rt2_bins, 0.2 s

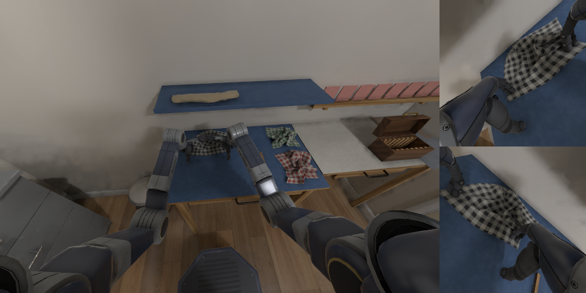R 604 -96 822, -16 1 -99, 99 4 -16, 70, tips 15 5 124, 24 90 125, 7 90 125, -10 40 66, -21 39 60. L 603 104 822, -16 -2 -99, -99 4 16, 70, tips 15 -5 125, 24 -89 125, 7 -90 125, -10 -40 66, -21 -39 60. Base. Head -6 49. Camera 113 -7 1442, 65 -7 -75, -10 -100 0

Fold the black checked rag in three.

0 110 132 128 128 125 130 69 128 128 128 128 128 128 127 128 129 128 128 128 128 128 128 111 133 128 127 124 128 70 128 128 128 128 128 128 128 128 128 128 128 128 128 128 128 128 128 128 128 128
